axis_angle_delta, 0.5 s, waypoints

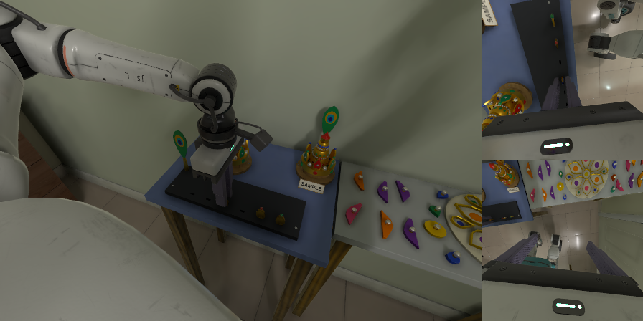R 404 -174 362, 0 0 -100, 0 -100 0, 128. L 357 277 34, 0 0 -100, -96 -28 0, 16. Base. Head 38 43. Camera 135 52 437, 58 46 -68, 62 -78 0

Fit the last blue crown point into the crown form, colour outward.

right position: 0.0 0.0 0.0
left position: -0.1 0.0 -0.3; rotation: 0.59 -0.80 0.07 0.5; gripper: 0.0
base: 0.0 0.0 0.0
